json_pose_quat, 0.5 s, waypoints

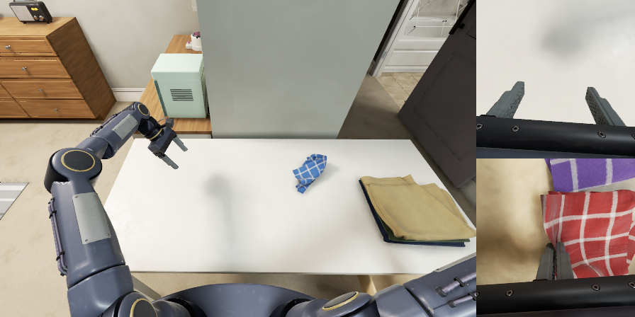R 126 -534 729, 0 -3 -100, -100 1 0, 2. L 626 232 930, -11 -52 -85, -98 21 0, 86. Base. Head 0 49. Camera 51 -1 1577, 66 0 -75, 0 -100 0
{"right": {"position": [0.126, -0.534, 0.729], "rotation": [0.012, 0.704, -0.710, 0.011], "gripper": 0.002}, "left": {"position": [0.626, 0.232, 0.930], "rotation": [0.215, 0.605, -0.747, 0.172], "gripper": 0.086}, "base": [0.000, 0.000, 0.000], "head": [0.001, 0.849]}

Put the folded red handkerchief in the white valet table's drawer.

{"right": {"position": [0.129, -0.533, 0.724], "rotation": [0.011, 0.704, -0.710, 0.011]}, "left": {"rotation": [0.216, 0.605, -0.747, 0.172]}}
